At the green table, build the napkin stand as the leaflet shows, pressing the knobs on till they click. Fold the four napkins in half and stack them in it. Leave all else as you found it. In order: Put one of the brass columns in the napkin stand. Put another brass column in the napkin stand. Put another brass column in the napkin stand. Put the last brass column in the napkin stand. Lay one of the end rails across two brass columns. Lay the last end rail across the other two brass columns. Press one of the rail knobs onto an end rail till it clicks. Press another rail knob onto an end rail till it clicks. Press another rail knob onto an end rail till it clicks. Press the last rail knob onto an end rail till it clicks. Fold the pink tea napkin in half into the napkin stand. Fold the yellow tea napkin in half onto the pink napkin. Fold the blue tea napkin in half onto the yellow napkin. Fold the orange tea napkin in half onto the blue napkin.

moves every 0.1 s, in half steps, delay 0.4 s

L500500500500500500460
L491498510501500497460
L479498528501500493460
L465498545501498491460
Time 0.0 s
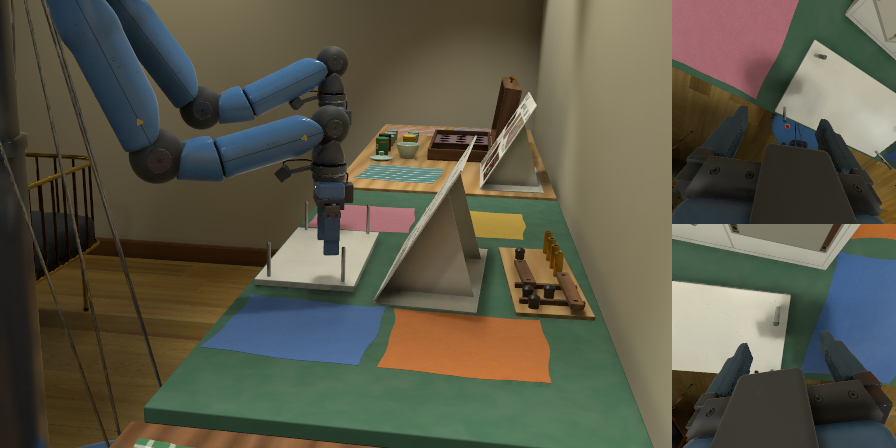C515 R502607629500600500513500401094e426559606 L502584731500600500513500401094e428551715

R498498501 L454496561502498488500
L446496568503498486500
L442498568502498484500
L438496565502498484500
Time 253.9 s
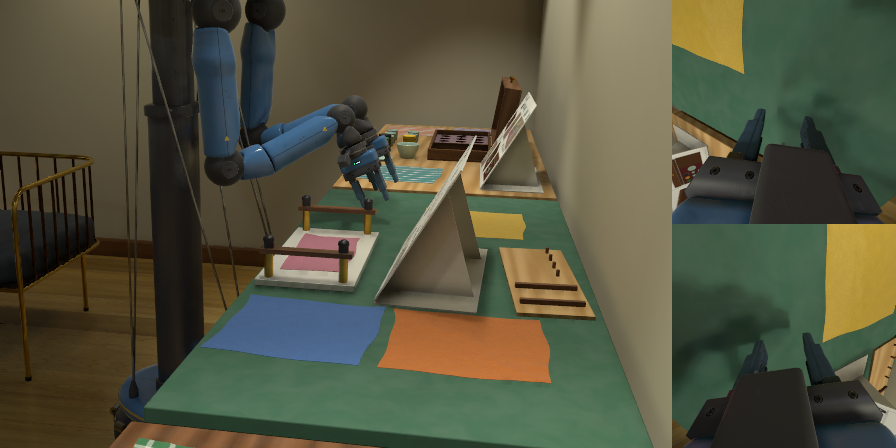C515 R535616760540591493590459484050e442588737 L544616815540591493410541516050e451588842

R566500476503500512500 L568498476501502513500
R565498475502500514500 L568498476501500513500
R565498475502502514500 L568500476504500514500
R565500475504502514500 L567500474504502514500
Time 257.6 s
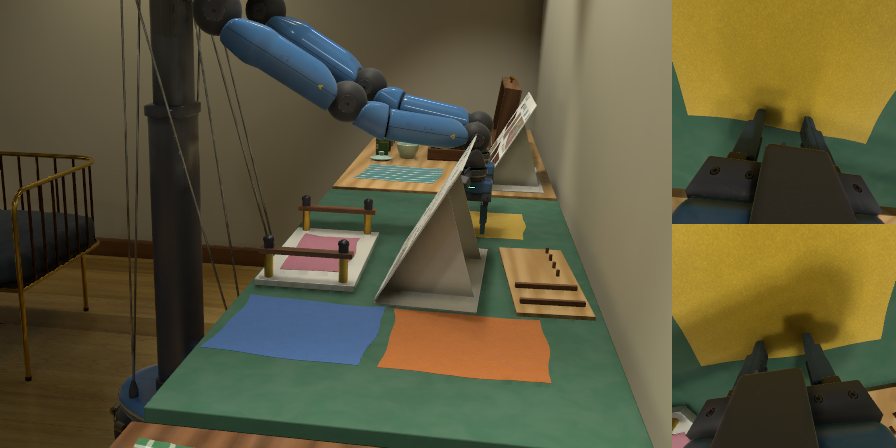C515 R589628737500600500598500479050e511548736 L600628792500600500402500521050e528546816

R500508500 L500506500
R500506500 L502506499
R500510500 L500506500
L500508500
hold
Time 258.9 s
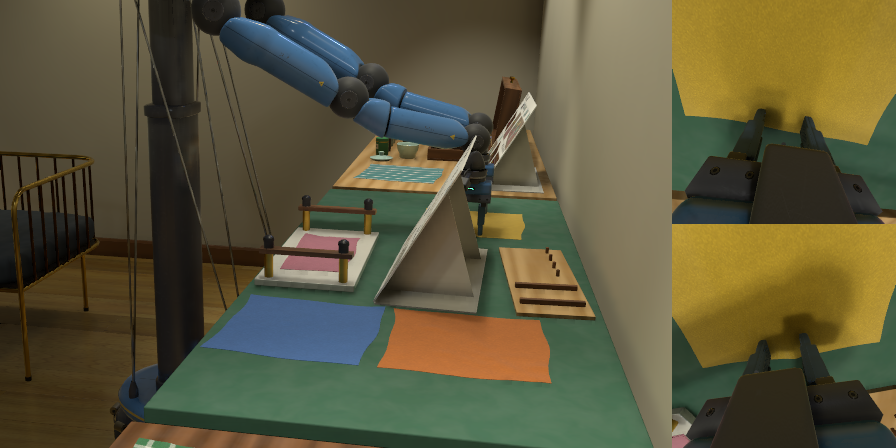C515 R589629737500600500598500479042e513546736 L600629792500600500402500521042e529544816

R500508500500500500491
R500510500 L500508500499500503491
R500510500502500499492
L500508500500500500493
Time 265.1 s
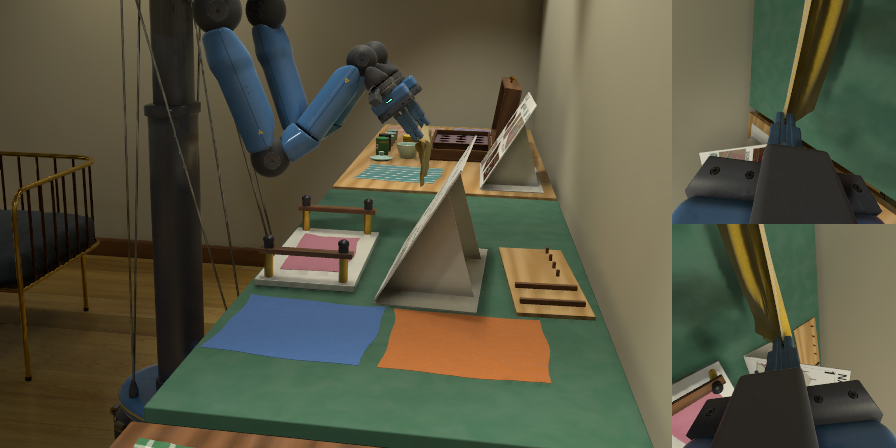C515 R556571742562578490577438486002e466583740 L566571798562578489423563513002e481584828

B492477500
B490472500
B488467500
R499500498 B487463500
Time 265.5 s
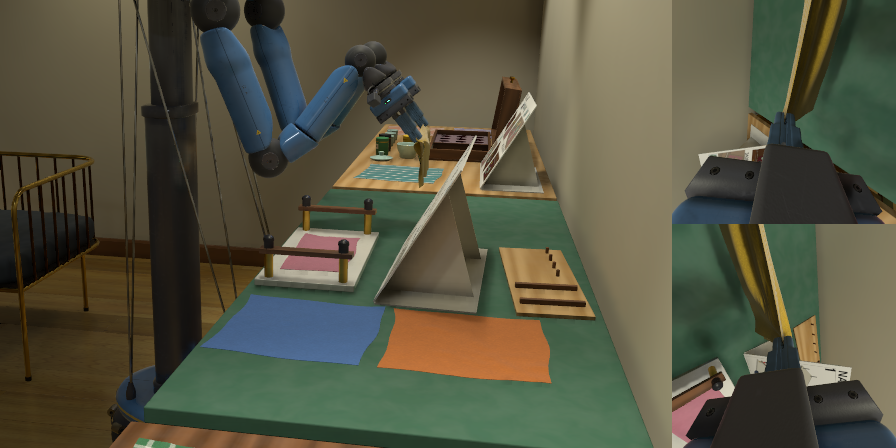C515 R554571739562578490577438487002e463583735 L564571794562578489423563513002e479584824

B486459501
B485455501
B484453500
B483451500
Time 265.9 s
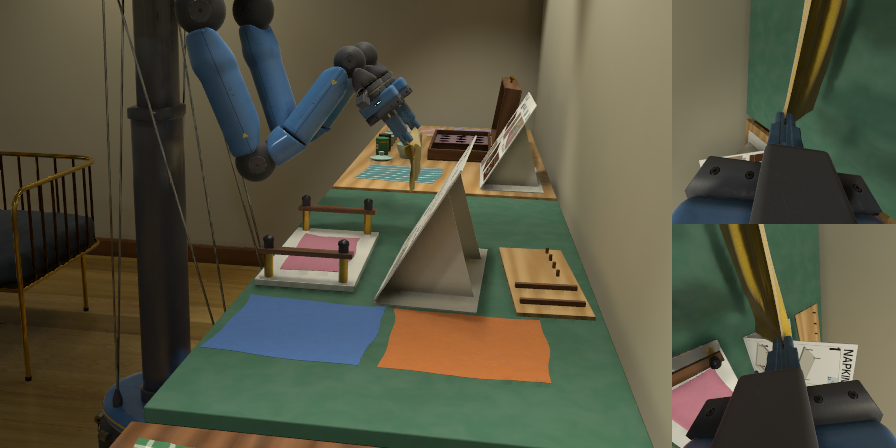C515 R546571725562578490577438487002e456583722 L556571781562578489423563513002e471584811

B482449500
B482448501
B482448500
B482449500
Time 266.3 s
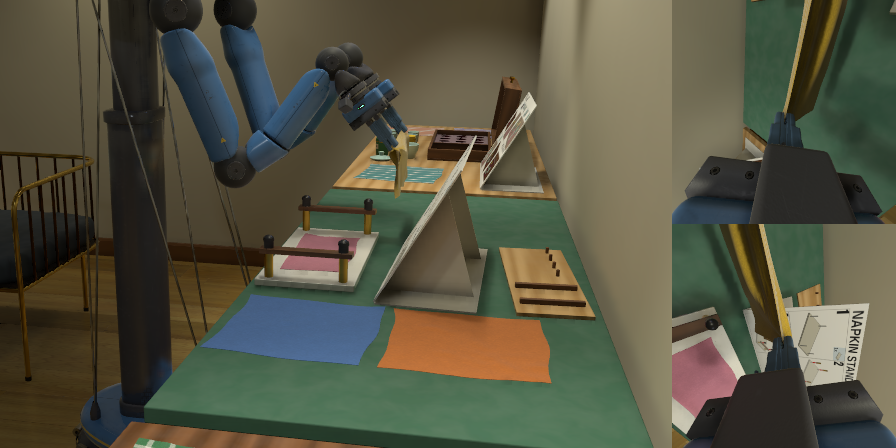C515 R536571706562578490577438487002e445583703 L546571761562578489423563513002e460584792

B482450500
B483452501
B484454501
B486458500
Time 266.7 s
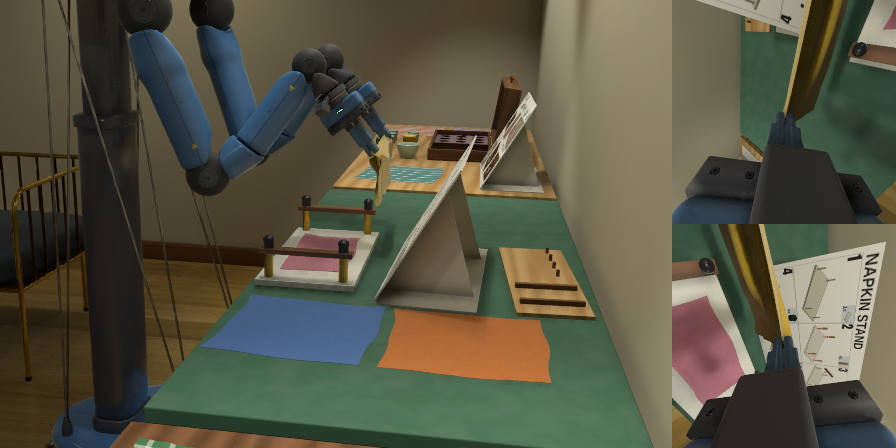C515 R523571684562578490577438487002e433583682 L533571740562578489423563513002e448584770

B487461500
B488465500
B489470500
B491476500
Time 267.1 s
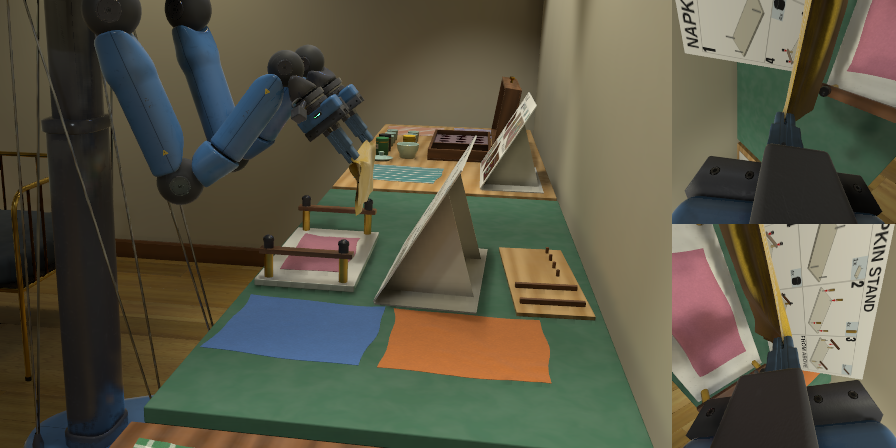C515 R513571665562578490577437487002e422583663 L523571721562578489423563513002e437584751

B493481500
B495486500
B498492500
hold
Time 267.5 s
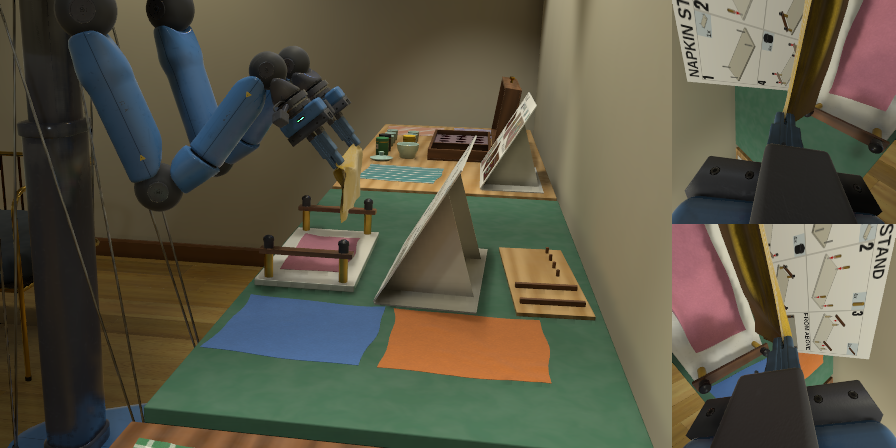C515 R506571652562578490577438487002e415583650 L515571708562578489423563513002e430584739

hold
hold
hold
hold
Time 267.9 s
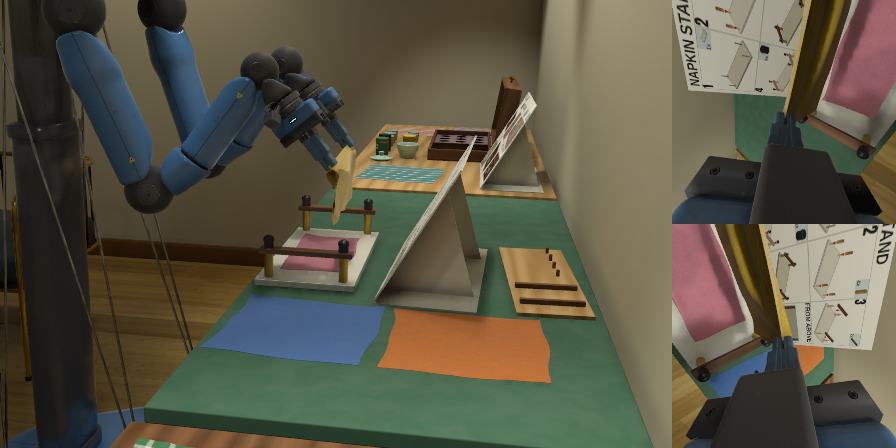C515 R504571649562578490577438487002e413583646 L513571704562578489423563513002e428584735

hold
hold
hold
hold
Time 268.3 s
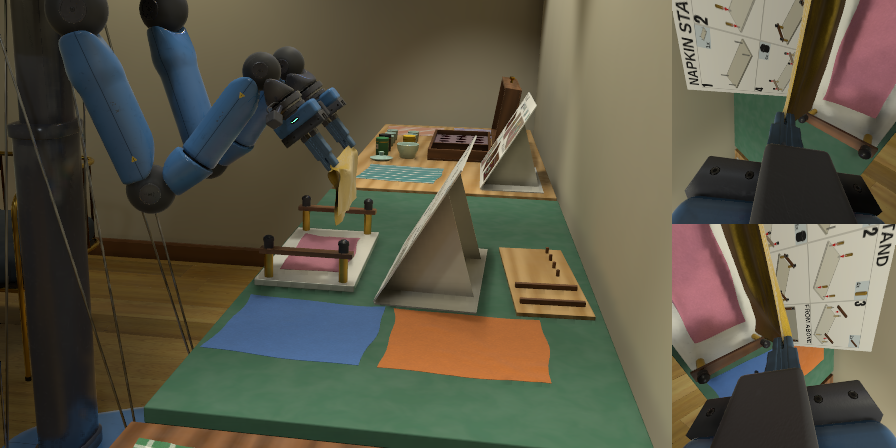C515 R504571650562578490577438487002e414583646 L514571705562578489423563513002e429584735

L500500500
hold
hold
hold
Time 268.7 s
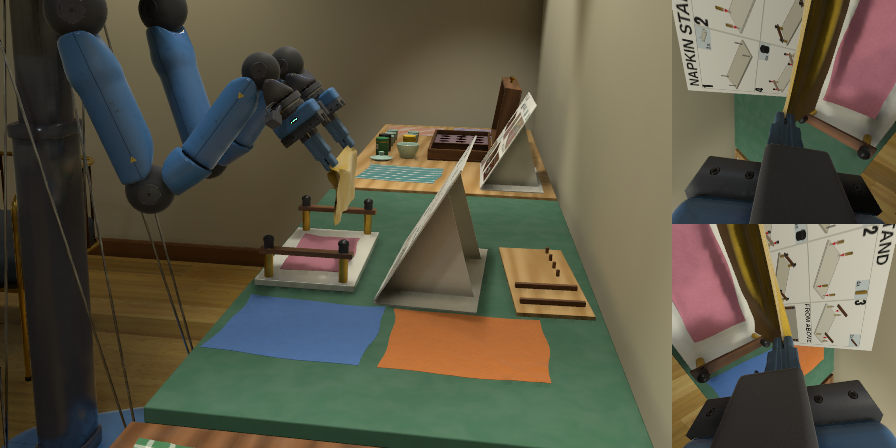C515 R504571649562578490577438487002e413583646 L514571705562578489423563513002e428584735

hold
R503506501 L503508503
R505514502 L505518502
R510524502499502498500 L509526501
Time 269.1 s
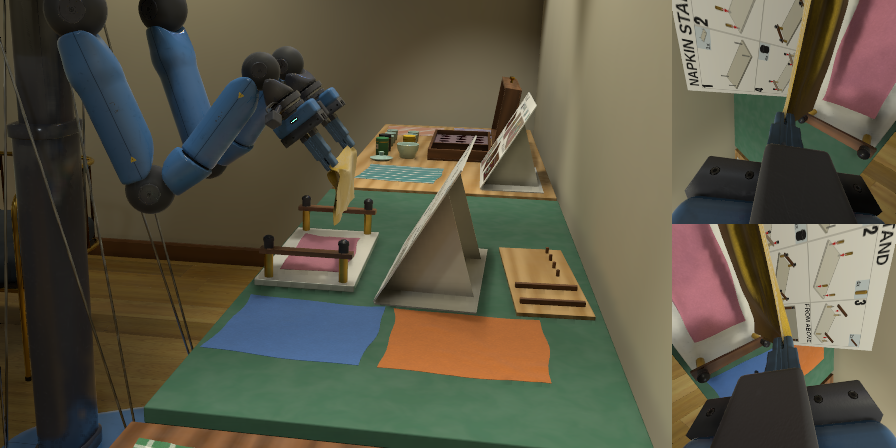C515 R504571649562578490577438487002e413583646 L514571704562578489423563513002e428584735

R512532502498502496500 L512532502499500498500
R510540502 L512540502498500496500
R508544503498500496500 L510544502500500496500
R505546502 L505546502500500496500
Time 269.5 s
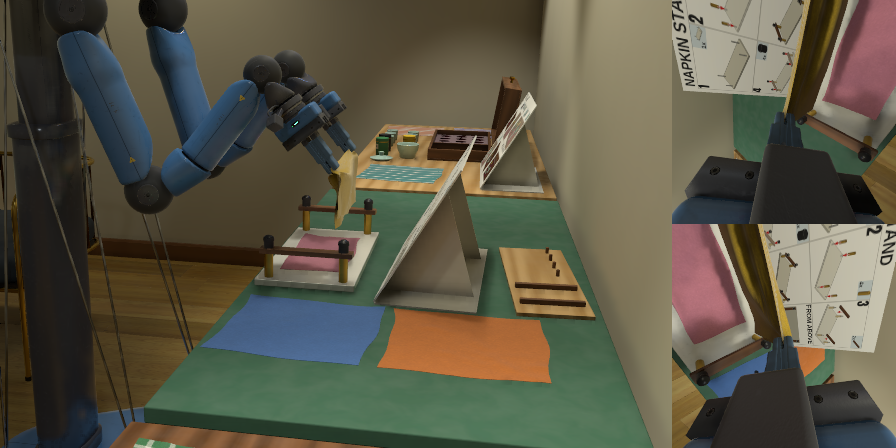C515 R505574650562578489577437486002e412584646 L515575705562578489423563513002e427584736

R503546501500500496500 L502546504
R501542502500500496500 L501540502498500496500
R500534500498500496500 L501534502500500496500
R500526500498500496500 L498528501500500496500
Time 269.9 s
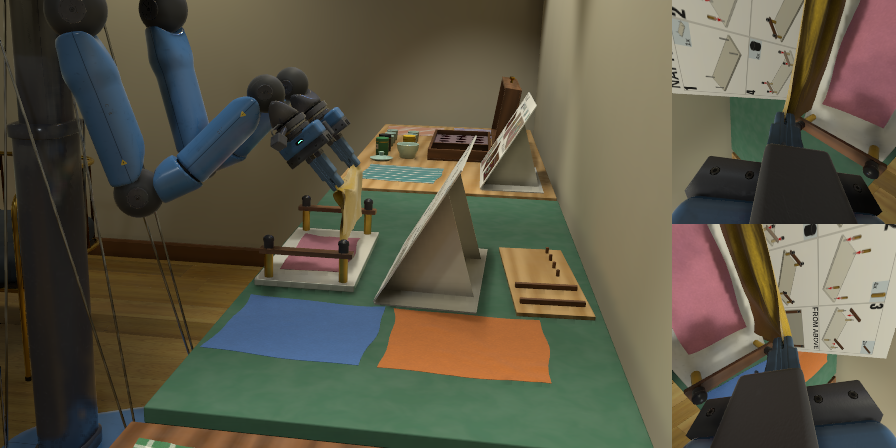C515 R507584650563577488575436487002e406586645 L517584705563576489425564513002e421586739

R500518500 L500518500
hold
R500502500
L500500500
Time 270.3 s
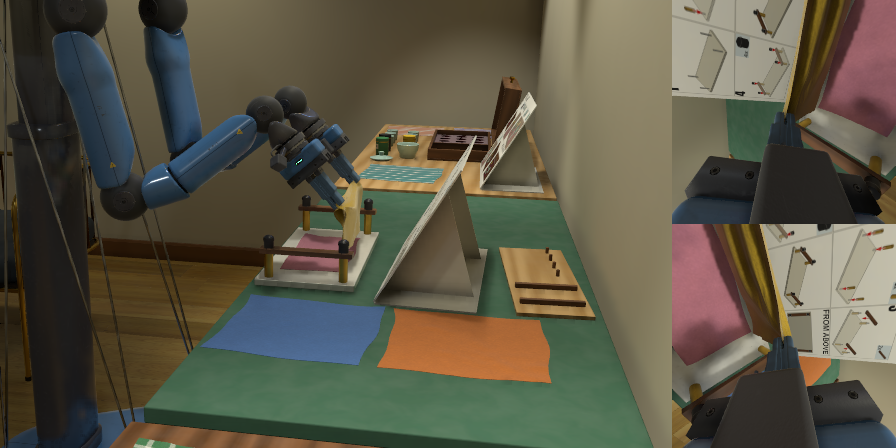C515 R508592650566575488573433487002e400587644 L517592705566575489426567513002e415587741

hold
hold
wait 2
L499498503
hold
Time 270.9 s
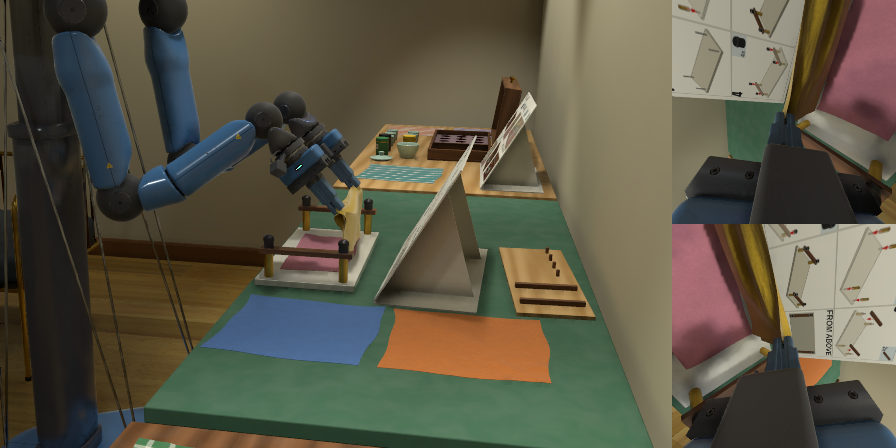C515 R508594650566574488573433487002e399587644 L517594705566574489427567513002e415587742

hold
hold
hold
R496502500 L498504501499500498500
R491508499499500498500 L494508500
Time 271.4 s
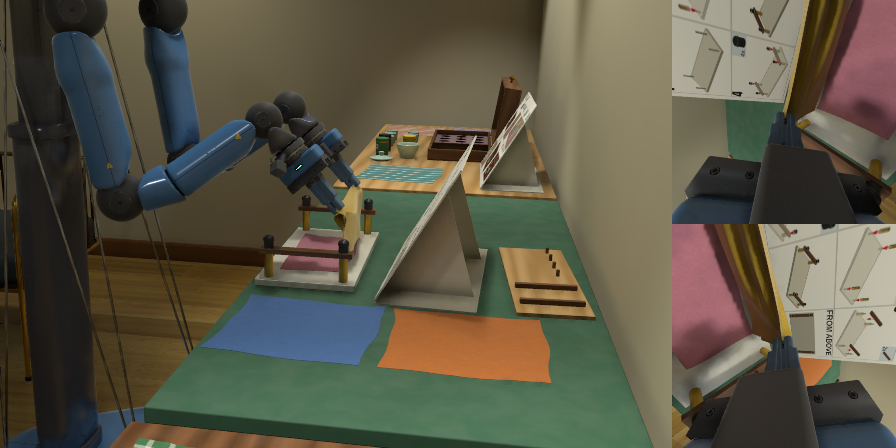C515 R508593650566574488573433487002e399587644 L517593706566575488427567513002e415587742

R487512499500500496500 L486512502500500496500
R481516501500500496500 L482516503
R479518502498500496500 L479518502500500496500
R477520503498500494500 L477520503498500496500
R476520504 L478520505498500494500
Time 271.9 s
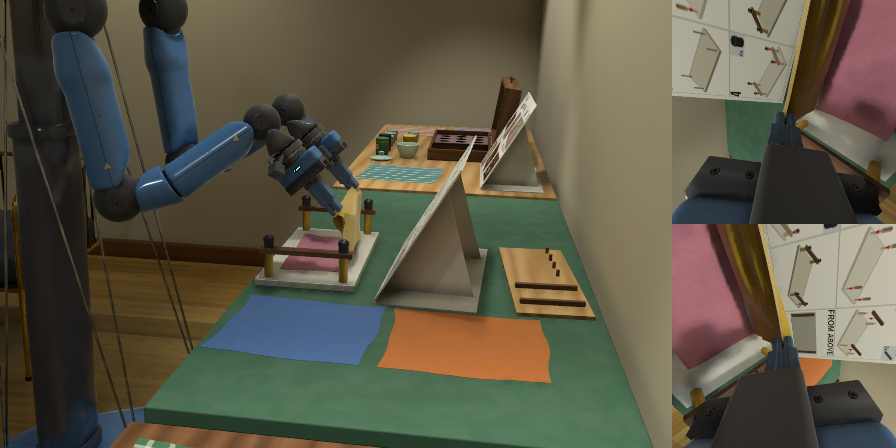C515 R506595650567574488572432487002e396587644 L516595706567573488428568513002e412588743

R477520503498500496500 L478520505
R479518502498500496500 L478518505500500496500
R479516502500500496500 L480516504
R486512502 L486512502
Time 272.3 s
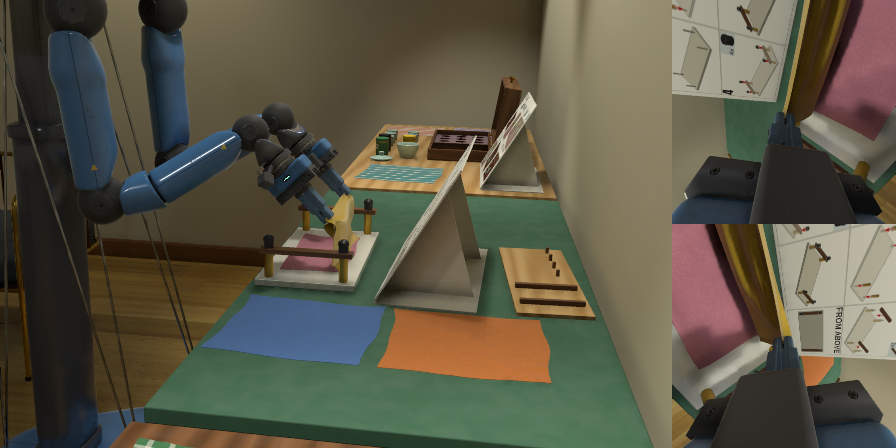C515 R501600651569571488570430488002e388588642 L511600706569571487430570512002e404588747

R492508501 L492506501499500498500
R496504500 L496504502
hold
hold
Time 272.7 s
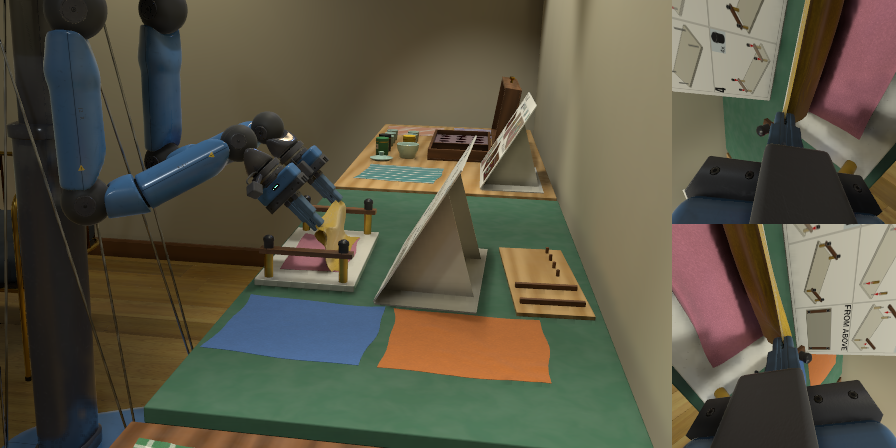C515 R497603652571569488568428488002e382588641 L507603707571570487431572512002e399588750

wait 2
R496502500 L496502502
R492508501499502498500 L492506501502500499500
R487514501 L486512502501500497500
R484516503499500498500 L484516503
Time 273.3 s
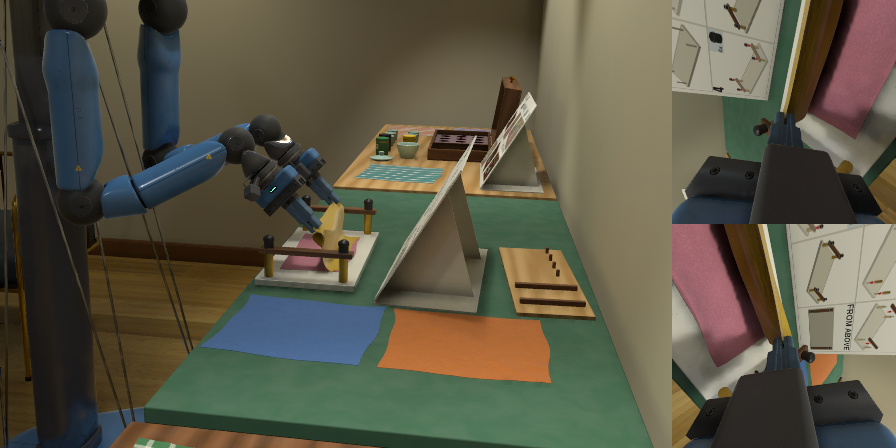C515 R496604652571569488568428488002e381588641 L506604707571569487432572512002e398588750

R482518503498500496500 L480520504499500498500
R480522504 L480522504
R479524502499500498500 L480522504500500496500
R481524501498500496500 L480522504
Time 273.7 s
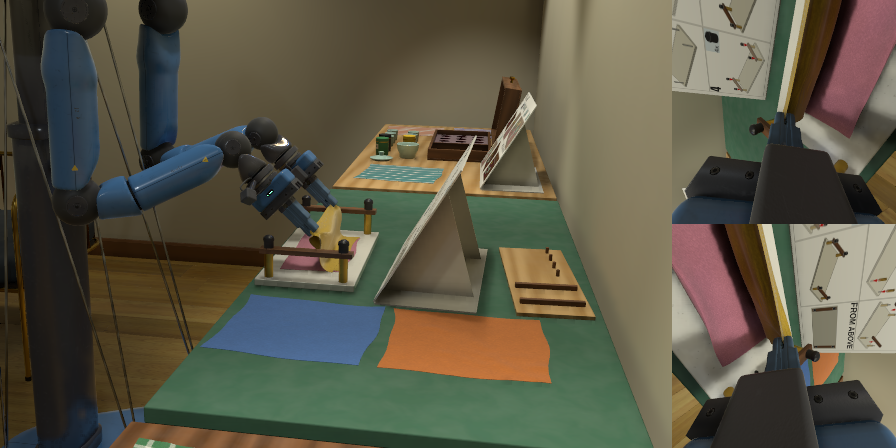C515 R494606652572569487568427488002e378588640 L504606707572569487432573512002e394588752

R480524504 L480524504499500498500
R480522504499500498500 L480524504499500498500
R481522501501500497500 L479524502498500496500
R481524501500500496500 L481524501
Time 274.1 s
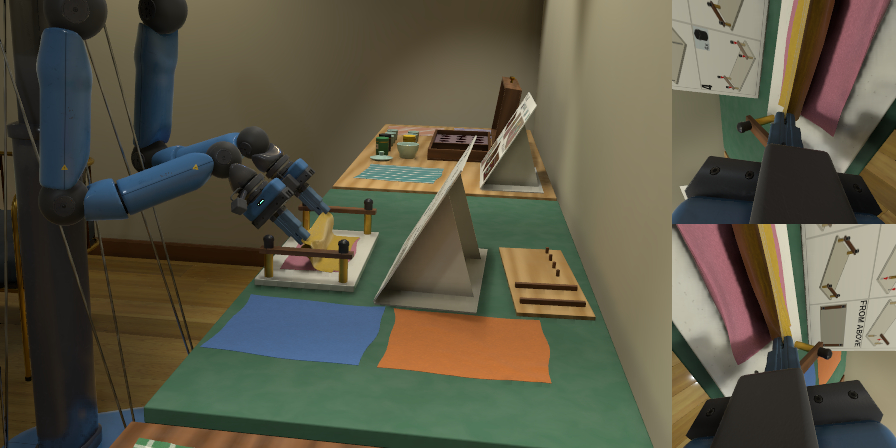C515 R490612653573567487566426488002e372588638 L499611708573567487434574512002e389587756

R481522501 L484520503501500497500
R486518502499500498500 L486518504501500497500
R490514502 L490514502
R494510500499500498500 L492510501499500498500
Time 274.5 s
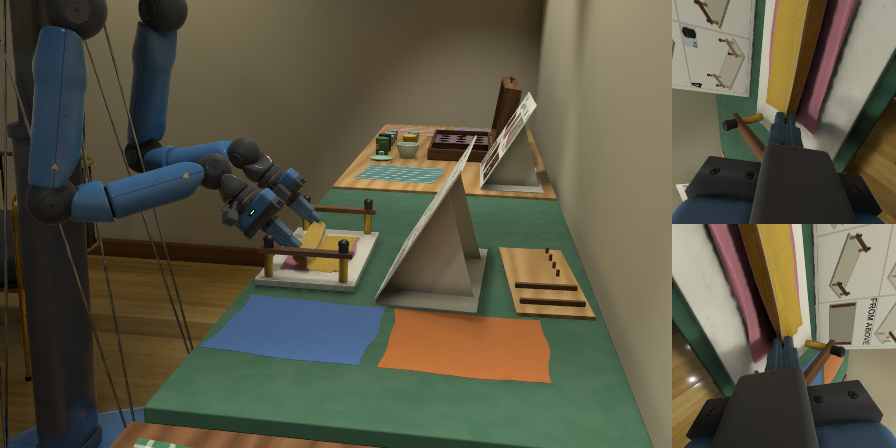C515 R485617654575565487564424488002e366587635 L495617709574565486436576512002e384586759

hold
hold
hold
R500500500
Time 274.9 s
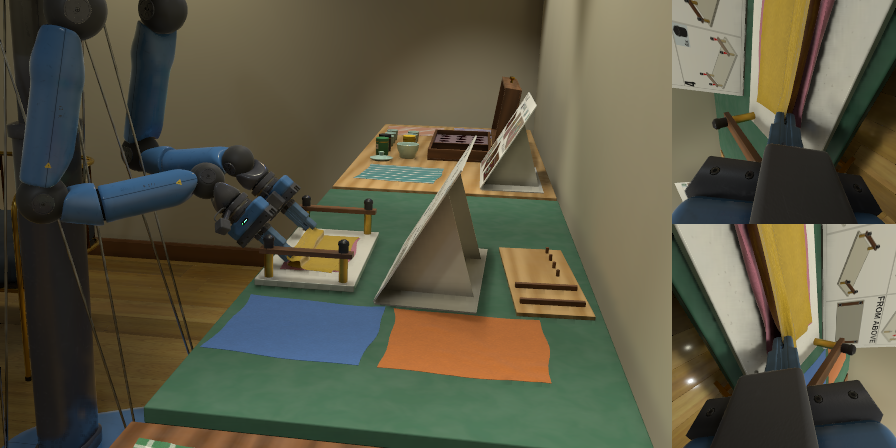C515 R483620654575564487563423489002e364586634 L492620709575564486437577512002e382585761

R496500502 L499500503500498500500
R492498501 L493500503
R490498502 L488500503
R488498503 L488498503
R488498503 L491498504
R488500503 L491498504
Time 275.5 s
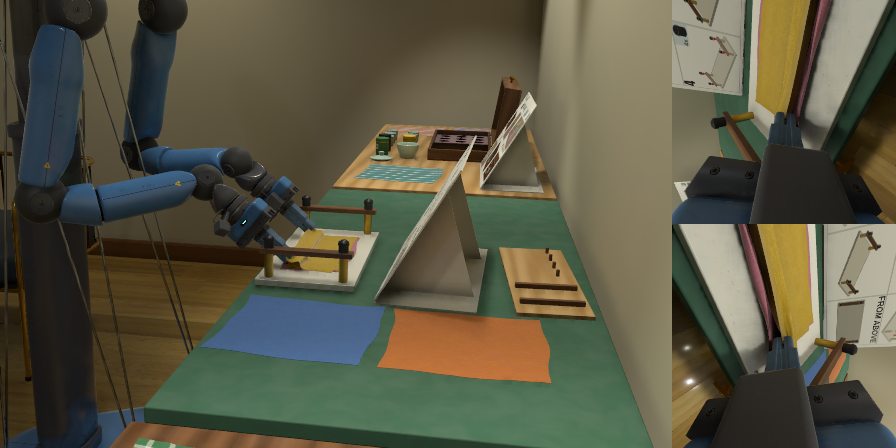C515 R482620654576564487563423489002e363586633 L492620709575564487437577511002e381585762

R492500501 L493500503
L496500502
hold
hold
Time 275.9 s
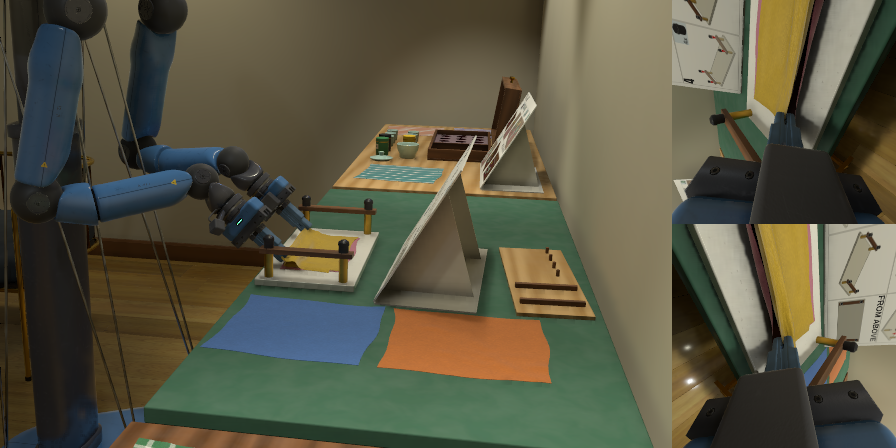C515 R480620655576564487563423489002e361585632 L490620710575564487437577511002e379584763

R500500500500500500514 L500500500500500500514
hold
hold
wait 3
R498498501 L498498501
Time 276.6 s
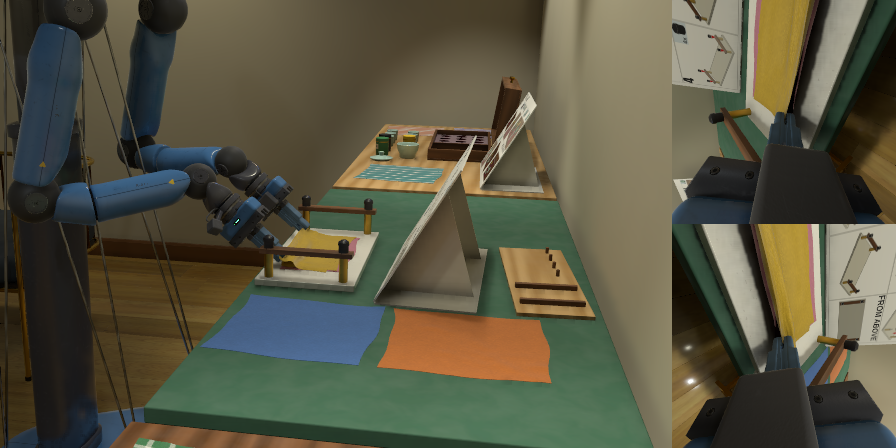C515 R479620655576564487563423489002e361585632 L489620710575564487437577511002e379584764

R490494502 L490492502
R482486503501500502500 L481486501
R476474504 L474474505
R474462505501500502500 L472462505501500502500
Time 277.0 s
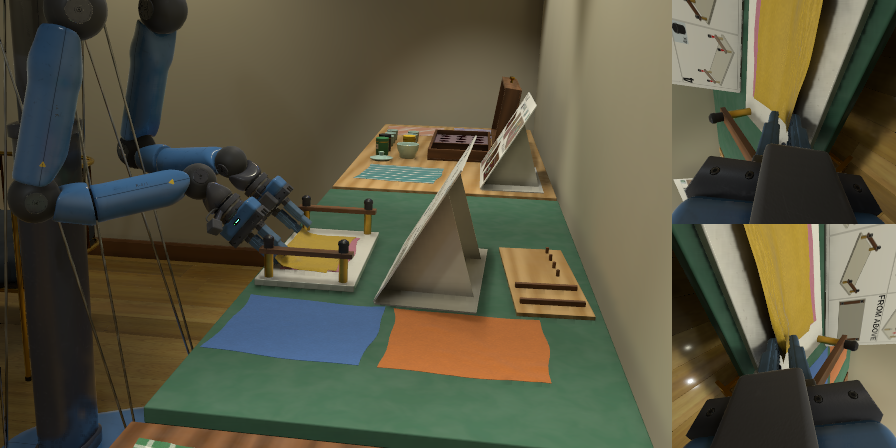C515 R479620655576564487563423489016e361585632 L489620710575564487437577511016e379584764

R480452504500500506500 L479452502501500508500
R490446502501500513500 L490446502501500513500
R502446499503500516500 L502446499503500516500
R511448495504500520534 L512448497503500518534
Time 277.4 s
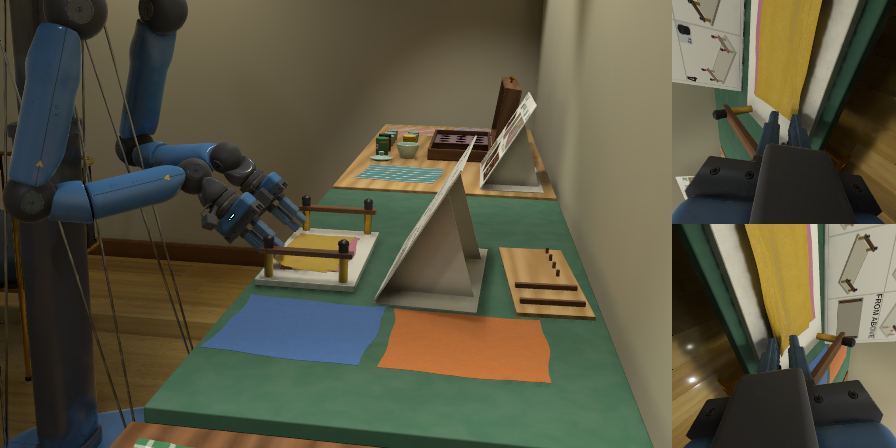C515 R475616656575565487564424489016e358584629 L484616711575565487436576511016e376582768

R518454492505500522500 L520454496504500520500
R525458492502500521500 L526458495505500522500
R530464489502500521500 L532464493503500523500
R536470487503502523500 L534470492503500523500
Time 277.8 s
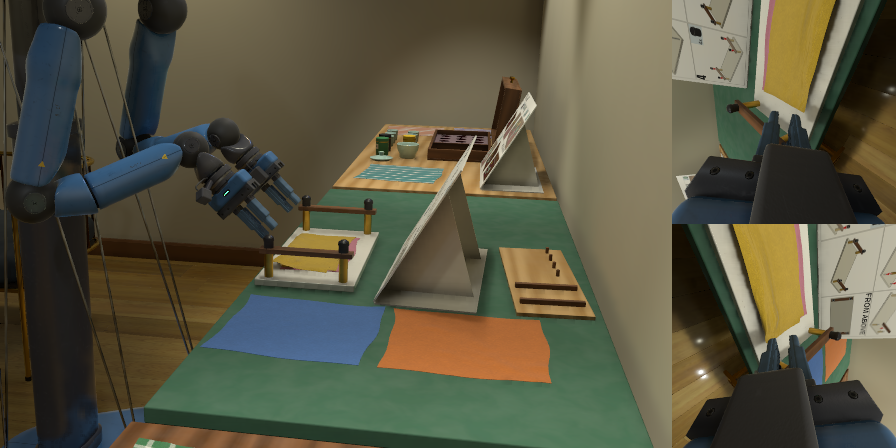C515 R473604656568572488571431487016e365586633 L482604711568572488429569512016e382585762

R535476485504502520500 L534476494504500520500
R530480489503500516500 L533480495503500516500
R523488493501500513500 L524488496503498512500
R517492493501500508500 L516492497502500510500
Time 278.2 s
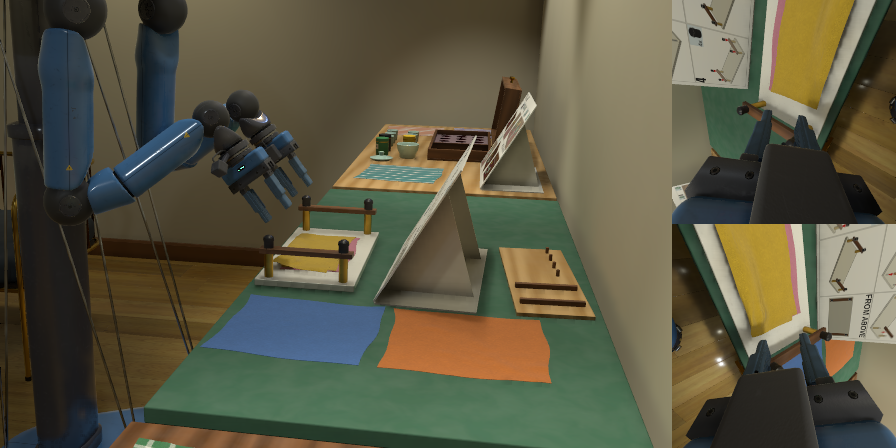C515 R479595654555583490581444486050e383588641 L489595710556582490419557514048e399588749

hold
R500496500501500502500
R500498500 L498498501
L500498500
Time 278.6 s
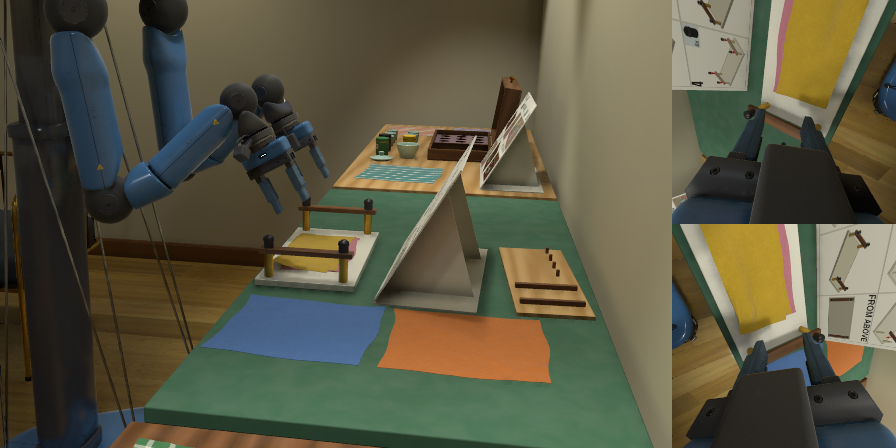C515 R485592652545589492587454484050e396587644 L495592709546589492413546515050e412588742

hold
hold
L499502498
R499502503 L499502498
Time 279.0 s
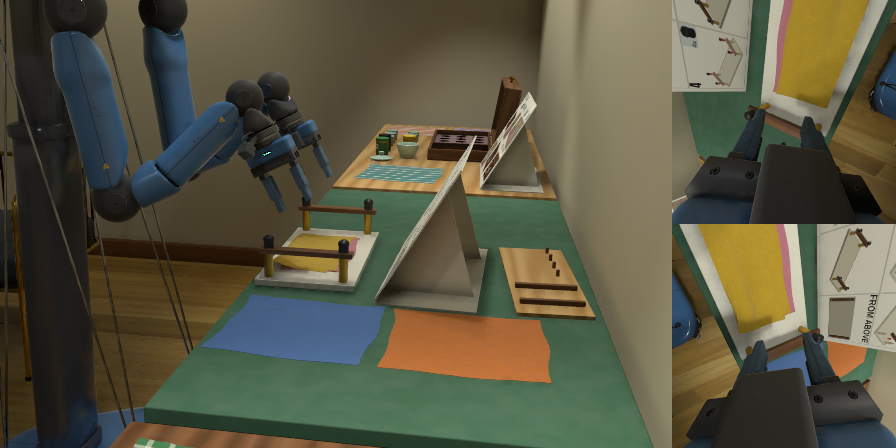C515 R486591651544589492588455484050e397587644 L495591709544589492412545516050e413588742

hold
hold
hold
R494506502499500498500
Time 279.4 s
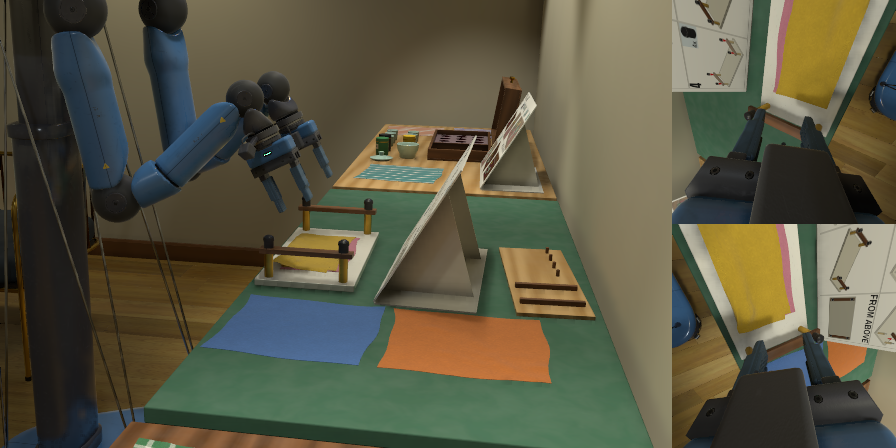C515 R486592651544589492588455484050e397587644 L496592709544589492412545516050e413588742

R490514507498500496500
R482522510499500492500
R479528511499500492500
R481534512499500492500
R487536510498500490500
